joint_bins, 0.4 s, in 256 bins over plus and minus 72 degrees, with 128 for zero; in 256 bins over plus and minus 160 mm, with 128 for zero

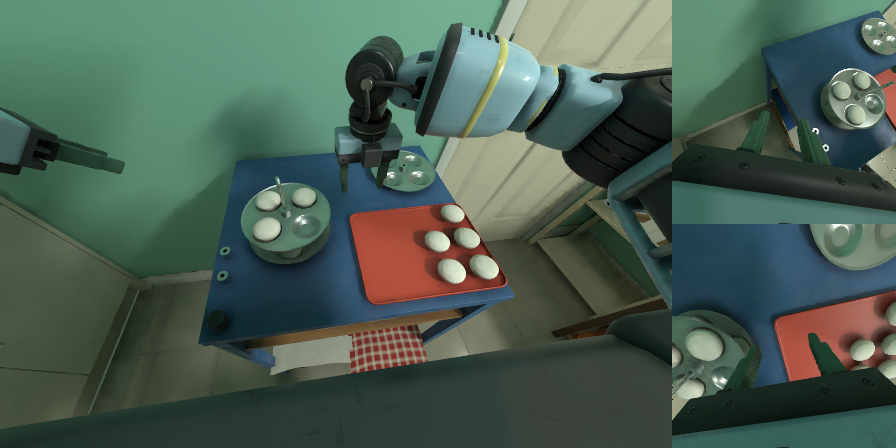R joints 126 25 -90 88 -85 92 -119, 555 -111 922, 0 0 -100, 1 -100 0, 66. L joints 135 72 -88 110 98 -66 3, 548 318 1029, 48 -36 -80, -60 -80 0, 40. Torso joints 357. Base. Camera 206 -10 1250, 60 -8 -79, -13 -99 0

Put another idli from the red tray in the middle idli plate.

126 153 128 142 126 128 116 152 128 128 128 128 128 128 128 93 128 128 128 128
